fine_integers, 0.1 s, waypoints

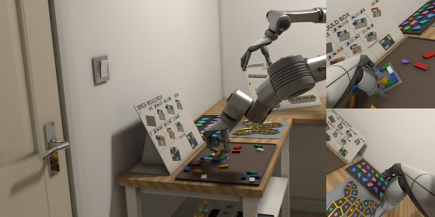R 525 -420 297, 0 0 -100, 100 0 0, 104, tips 9 -10 133, 25 112 135, 7 113 135, -11 113 131. L 660 93 40, -4 -6 -100, -93 36 2, 2, tips 17 -37 122, 19 -63 123, 7 -47 72, -11 -44 64. Camera 469 1637 528, 24 -95 -19, -97 -23 -6
52543,-42034,29731,-22205,-22215,37,10370,876,-997,13307,2488,11225,13492,651,11269,13534,-1137,11309,13134,65984,9276,4021,17335,-25347,446,183,1744,-3697,12211,1914,-6280,12316,720,-4720,7235,-1088,-4443,6416

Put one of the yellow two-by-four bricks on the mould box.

52614,-42106,29655,-22198,-22227,24,10370,877,-993,13308,2491,11222,13493,654,11266,13535,-1140,11305,13136,66335,9050,3129,16913,-24574,-1392,0,1733,-3933,12111,1953,-6011,12199,716,-4721,7227,-1086,-4445,6408
